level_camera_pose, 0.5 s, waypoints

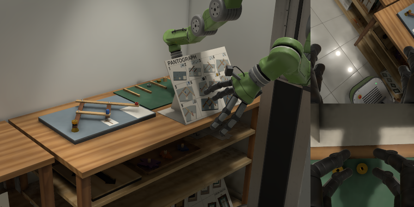R 169 739 2062, 28 91 -32, -74 0 -67, 35, tips 18 -26 146, 18 25 146, -18 25 146, -18 -25 147. L 184 481 1138, -65 73 21, -4 -31 95, 126, tips 18 74 147, 18 -74 147, -18 -74 147, -18 74 147. Base. Camera 809, 1 38 93, 100 -2 0
R542685765528591468426500433035t500500500i500500500m500500500r500500500 L546620534435573521496469595126t500500500i500500500m500500500r500500500 B500500500

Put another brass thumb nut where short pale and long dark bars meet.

R542694766528591469426500433035 L546620535
